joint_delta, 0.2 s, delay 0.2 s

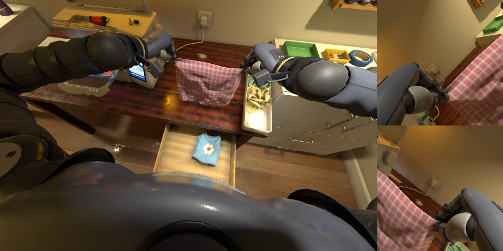R joints 88 59 -88 139 32 -59 80, 489 -104 487, 37 27 -89, 86 27 44, 0, tips 14 44 124, 22 51 126, 4 48 125, -12 47 121, -28 49 109. L joints 72 64 -68 140 37 -62 61, 487 141 488, 40 -17 -90, -83 35 -43, 0, tips 12 -56 121, 22 -48 125, 2 -48 126, -12 -47 122, -28 -49 110. Torso joints 657. Base. Camera 110 11 801, 41 8 -91, 19 -98 0

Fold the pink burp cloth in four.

R490494489502503486494500t506536479i496476488m501490495r500500500l500500500 L510499477500514492500500t507474484i497520489m503512492r500500500l500500500 T501 B500500500
